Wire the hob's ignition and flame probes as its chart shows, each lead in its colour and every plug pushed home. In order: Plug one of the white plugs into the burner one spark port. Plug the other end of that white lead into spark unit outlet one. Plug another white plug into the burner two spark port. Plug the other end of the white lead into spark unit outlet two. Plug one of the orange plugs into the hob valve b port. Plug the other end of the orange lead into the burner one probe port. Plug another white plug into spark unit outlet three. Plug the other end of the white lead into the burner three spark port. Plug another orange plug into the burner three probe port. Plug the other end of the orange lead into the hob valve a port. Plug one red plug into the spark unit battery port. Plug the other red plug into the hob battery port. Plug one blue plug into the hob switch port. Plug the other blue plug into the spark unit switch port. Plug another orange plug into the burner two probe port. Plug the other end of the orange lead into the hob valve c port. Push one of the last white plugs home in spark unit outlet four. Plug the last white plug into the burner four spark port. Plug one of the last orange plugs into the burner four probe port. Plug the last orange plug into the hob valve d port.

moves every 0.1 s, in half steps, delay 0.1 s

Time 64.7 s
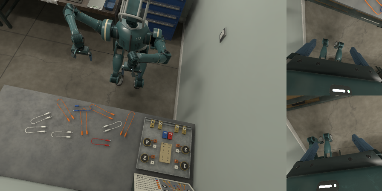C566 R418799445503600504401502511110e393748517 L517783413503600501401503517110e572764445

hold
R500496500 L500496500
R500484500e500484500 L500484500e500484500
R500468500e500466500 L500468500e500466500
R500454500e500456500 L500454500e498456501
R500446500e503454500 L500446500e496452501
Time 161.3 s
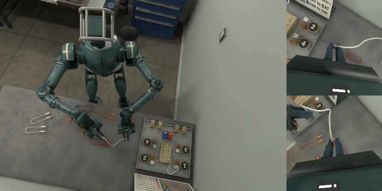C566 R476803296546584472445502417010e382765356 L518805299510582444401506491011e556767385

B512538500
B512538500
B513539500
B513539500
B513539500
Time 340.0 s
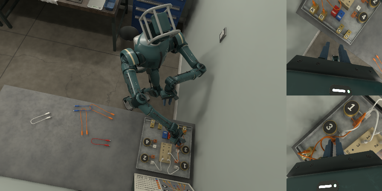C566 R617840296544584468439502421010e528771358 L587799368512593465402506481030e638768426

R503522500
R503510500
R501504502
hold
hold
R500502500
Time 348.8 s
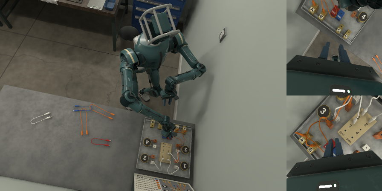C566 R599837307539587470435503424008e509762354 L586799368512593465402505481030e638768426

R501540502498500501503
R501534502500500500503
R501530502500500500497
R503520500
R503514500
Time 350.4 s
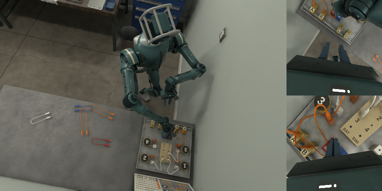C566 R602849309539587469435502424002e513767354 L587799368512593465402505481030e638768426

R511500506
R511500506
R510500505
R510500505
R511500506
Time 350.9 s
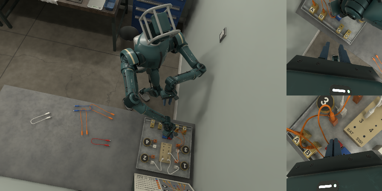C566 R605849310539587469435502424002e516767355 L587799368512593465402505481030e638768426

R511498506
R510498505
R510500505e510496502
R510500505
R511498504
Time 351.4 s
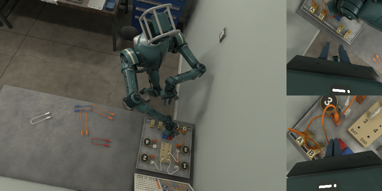C566 R607849312539587469435502424002e518767355 L587799368512593465402505481030e638768426

R510500505
R511500506
R510500505
R510500505
R510500505
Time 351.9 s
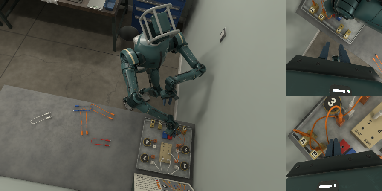C566 R610848313539587469435502424002e520767356 L587799368512593465402505481030e638768426

R511500506
R511500506
R510500505
R507500502
R504500502
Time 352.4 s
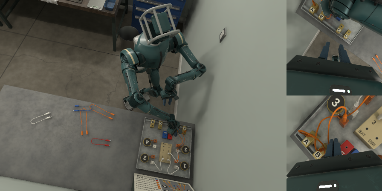C566 R613848315539587469435502424002e523768356 L587799368512593465402505481030e638768426

hold
hold
R499502496
R497502487502498499506
R493500477
R490496469500500500507
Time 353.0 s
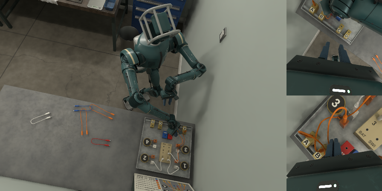C566 R613849314539587470435503424004e523768356 L587799368512593465402505481030e638768426

R486480475500502500500e493490498
R484464482500504500503
R481456487
R479454491501504502503
R479458494503506503500
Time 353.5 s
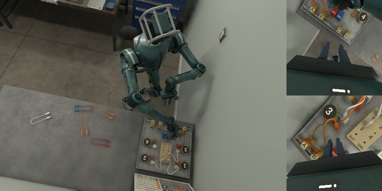C566 R609842307539587469434503425014e519766356 L587799368512593465402505481030e638768426

R479456494503506503503
R476460494503506503500e482470500
R472460495503508503504
R470458496504510505500
R472462498505510506500
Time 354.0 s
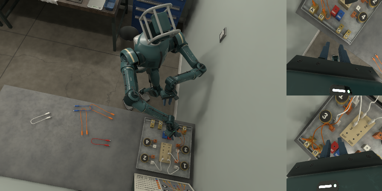C566 R602830306535589469430503429024e514758355 L586799368512593465402505481030e638768426

R475466498505510503500
R477472498505510503503
R483478499504506505500
R490486501503504503500
hold
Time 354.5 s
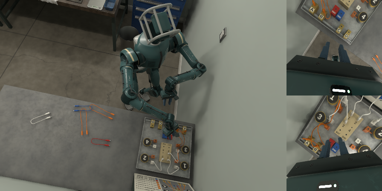C566 R595822305528591470424503435027e510753356 L586799368512593465402505481030e638768426

hold
hold
R493498501501504502500
R487496500504510505500 L500502500
R480494501507514505500 L498504501499502498500
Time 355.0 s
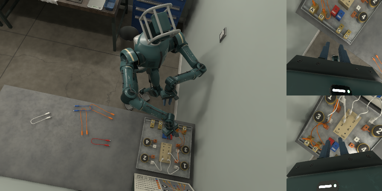C566 R593821306526592471422503438027e509753356 L587799368512593465402505481030e638768426

R474494504511518506500 L500504503
R468490506512524508500 L500504503497502500500
R466488506513528510500e502484506 L498504501
R463490506516528510500 L498506501499502498500
R463490506518528508500 L498504501499502498500
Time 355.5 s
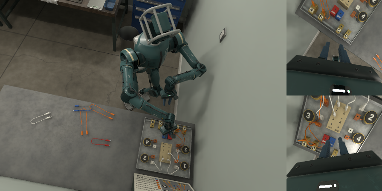C566 R584819307514596477410503456027e509750357 L586800368512592463402505482030e639769426

R464490507517528507500 L498504501497502500500
R464492510517528507500 L501506502497502500500
R465494509518528506500 L501506502497502500500
R467494507518528503500 L498504501
R465494509518528503500e493496501 L498504501497502500500
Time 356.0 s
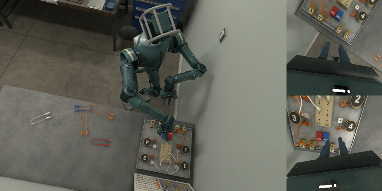C566 R574817310504600491402502482027e508749357 L586802369512591461401506484030e640770427

R465494509518528503500 L497504503
R469494510518528500500 L498504501499502498500
R471494509518528500500 L498504501499502498504
R468496509520528499500 L498506501497502500500
R469498510520526499500 L500506503497502500500
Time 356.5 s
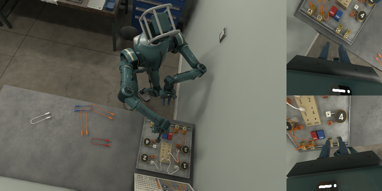C566 R564815314503600508401502510027e505749357 L586803369512590459401506486034e640771427

R471498509519526497500 L500504503497502500497
R472498508517528496500 L498504501497502500500
R474500509519528494500 L498504501497502500500
R474500509519526494500e474504501 L501504502
R472500508518526493500 L501504502497502500500
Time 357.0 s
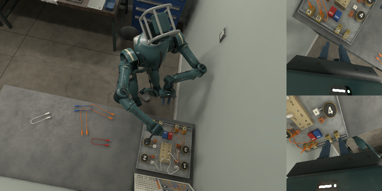C566 R556815318511596524407502536027e498752356 L586804369511589456401506487031e641772428

R474498509518528493500 L498506501
R474502509519528491500 L497506503497502500500
R475502508518526490500
R477502510516526488500 L498502501497502500500
R477502510515526487500 L498504501
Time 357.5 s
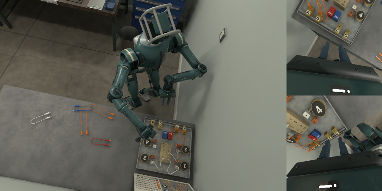C566 R550815321527590535419501559027e488755357 L585805370510588454401506489031e642773429

R477502510515528487500 L500504500497502500500
R478504508515528487500 L500504500497502500500
R479504510514526485500 L498504501499502498500
R478504508513526484500 L498504501499502498504
R478504508513528484500 L498504501497502500500
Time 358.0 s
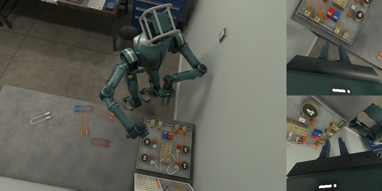C566 R545816324548580537437501578027e475759360 L585807370510587452401506491032e643773429

R478506508513528484500e448512526 L500504500497502500500
R478506508511526482500 L500504500497502500500
R478506505508526482500 L498504501497502500500
R478506505508526482500 L498504501497502500500
R480508507508524482500 L500504503497502500503
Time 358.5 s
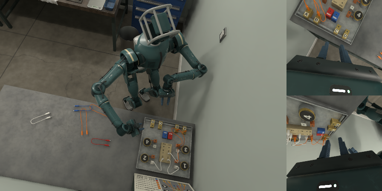C566 R540817326569567529460501592027e460764368 L585808370509586449400506492035e644774429

R482508507507522483500
R484506506505520485500 L498502501497500500495
R487504503504514489500
R491504502502508493500 L500502500
R496502501502504496500 L502502499500502500505
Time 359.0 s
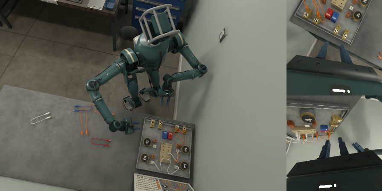C566 R536818328581555519477500597027e450769376 L585808371509585447400506493038e644775430

hold
hold
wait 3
B501498497
B505493490
B510486479
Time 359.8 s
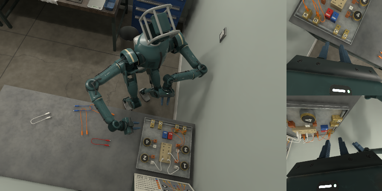C566 R536818328582554518478500598027e448769377 L584808370508584447400506494033e644775430

B514479468
B518473460
B520469454
B522467451
B521467451
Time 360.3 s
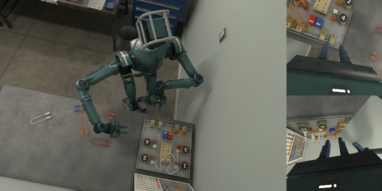C566 R511818317584554508491500600027e431769376 L565808353502584447400506507033e632775404

B520469453
B518472457
B516477464
R503500500 B512483474
B507490484
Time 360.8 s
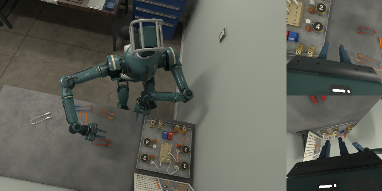C566 R476819307584554493508500600027e407769380 L535809333493585447403507524033e610775373

hold
hold
hold
hold
hold
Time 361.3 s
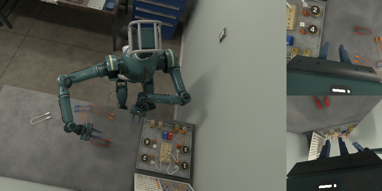C566 R471818307584554491511500599027e404769381 L531808331491585447404506526033e606775368

hold
R504508499
R507518499
R513530500500502500500
R517540498
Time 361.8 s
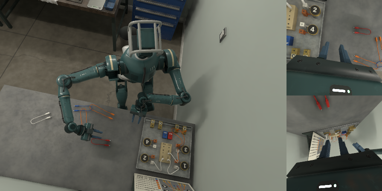C566 R471820306583554491511500599027e404769380 L530809331491585447404506526033e606775368

R519552497500502500500
R519558497
R520560499500502500500
R519564497
R516564497499502498500e513524484
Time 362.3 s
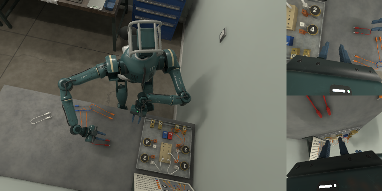C566 R477835306583554490512500599027e406772376 L530809331491585447404506526033e606775368

R513564497e511534488
R511564498
R510560499e512534490
R507552499
R504546502e509530495
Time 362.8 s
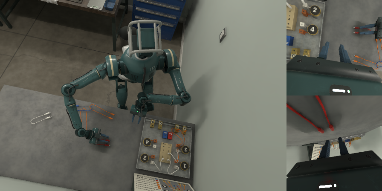C566 R481852305584553489513500599027e410780371 L530809331491585447404506526033e606775368

R502534499
R500524500
R500510500
R500504500
hold
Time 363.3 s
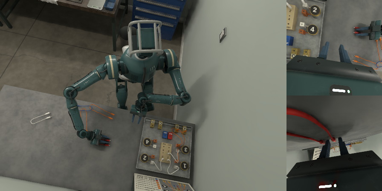C566 R481860305584553489513500599027e412785370 L530809331491585447404506526033e606775368

hold
R500500500501500502473
hold
hold
hold
hold
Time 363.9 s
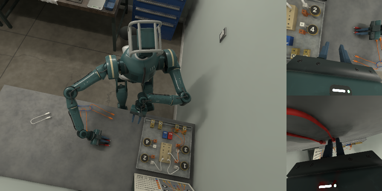C566 R481860305583554489513500599011e412785369 L530809331491585447404506526033e606775368

hold
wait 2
R500490500e494502508
R501480502
R501468502498500501500
R502456499
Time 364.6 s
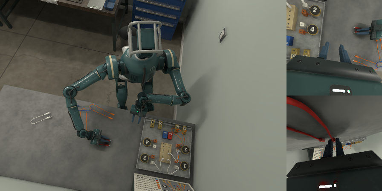C566 R481858305583554489513500599011e411785370 L530808331491584447404506526033e606776368

R502446499
R503438500500500503500
R504434502
R507434499501498502500
R511434498500496503500
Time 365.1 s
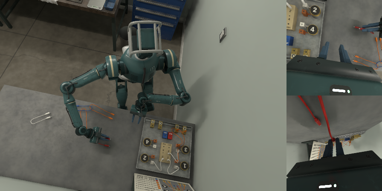C566 R482841305582556488514501599011e408779374 L530809331491585447404506526033e606776368

R516438500501496504500
R520438501501494504500
R521440500501494504500
R523440499501494504500
R524438498500492503500
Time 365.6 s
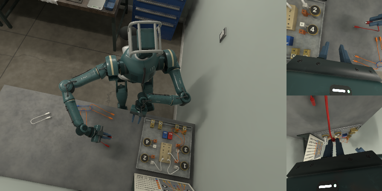C566 R487824305580559492509501600011e407775374 L530809331491585447404506526033e606776368

R527438498500492503500
R527442498501494504500
R528440499501494504500
R528440499498494504500
R530440501498492504500
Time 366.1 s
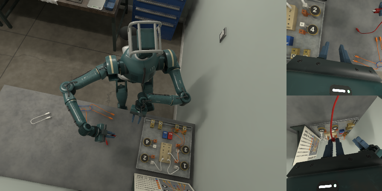C566 R494807305578562498502501600011e411772369 L530809331491585447404506526033e606776368

R530444501500492503500
R530442498500494503500
R533444498500494503500
R536444498500494503500e526472475
R538446499500494503500
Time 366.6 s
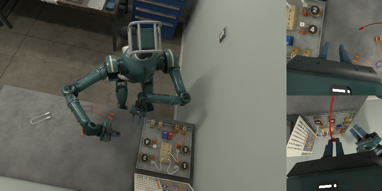C566 R502792305576565502496501600011e417767362 L530808331491585447404506526033e606776368

R538444499500494503500
R540446497500494503500
R540446497500494503500
R540448497500494503500
R536456498
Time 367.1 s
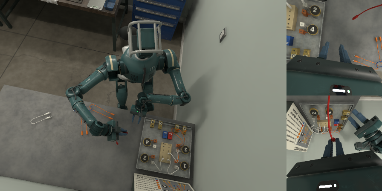C566 R513776304574567507490501599011e426760354 L530809331491585447404506526033e606775368

R530466498500496500500
R521474497
R517482498498498501500
R510490499
hold
